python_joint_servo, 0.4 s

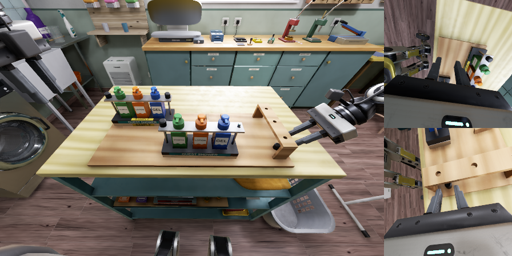R joints 85 74 -93 89 -49 77 -88, 419 -308 67, -5 67 -74, 100 8 0, 30. L joints 122 74 -92 109 109 -114 -49, 350 352 244, 0 0 -100, 100 2 0, 32. Torso joints 382. Base. Head 5 46. Camera 120 7 396, 69 6 -72, 8 -100 0
right.servo_j([1.475, 1.292, -1.625, 1.559, -0.852, 1.336, -1.531])
right.gripper.move(0.030)
left.servo_j([2.135, 1.288, -1.607, 1.904, 1.908, -1.990, -0.860])
left.gripper.move(0.032)
torso.move(0.382)
base.move(0.000, 0.000, 0.000)
head.move(0.082, 0.800)

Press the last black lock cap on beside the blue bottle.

right.servo_j([1.427, 1.269, -1.639, 1.597, -0.868, 1.251, -1.521])
